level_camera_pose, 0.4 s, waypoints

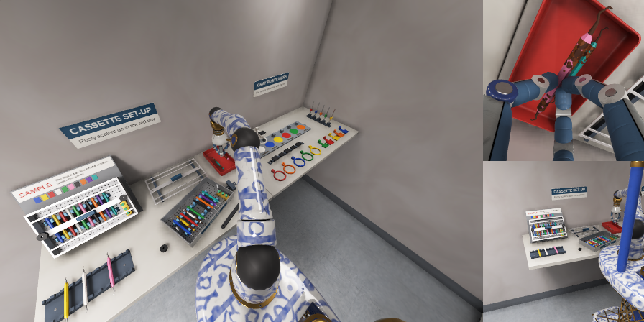R -118 644 708, 1 100 0, -78 0 -63, 4, tips 0 -15 146, 5 4 145, -7 4 146. Base. Camera 733, 0 71 71, 100 0 0
R471661427501600500422500437004t500500500i500500500m500500500 B500500500

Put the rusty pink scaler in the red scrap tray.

R471665431500600501421500439000t500504498i496497497m506497496
